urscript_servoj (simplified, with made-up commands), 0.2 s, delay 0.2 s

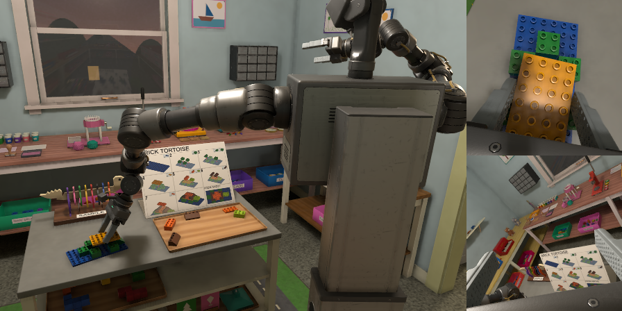R joints 99 24 -50 127 -65 -27 -21, 488 33 696, 55 82 -16, 71 -56 -43, 110. L joints 46 75 -93 68 -58 -24 29, 237 780 60, -27 47 -84, 86 51 1, 63. Torso joints 835. Base. Camera -878 341 738, 95 -2 -31, -1 -100 2
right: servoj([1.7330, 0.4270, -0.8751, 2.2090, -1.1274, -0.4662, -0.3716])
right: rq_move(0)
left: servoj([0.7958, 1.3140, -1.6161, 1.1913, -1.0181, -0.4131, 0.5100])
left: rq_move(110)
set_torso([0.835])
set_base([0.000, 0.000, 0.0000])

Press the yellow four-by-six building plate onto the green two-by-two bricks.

right: servoj([1.7334, 0.4273, -0.8748, 2.2102, -1.1277, -0.4663, -0.3704])
left: servoj([0.7784, 1.2605, -1.6078, 1.0466, -1.0312, -0.3459, 0.5292])
left: rq_move(132)
set_base([0.000, 0.000, -0.0002])
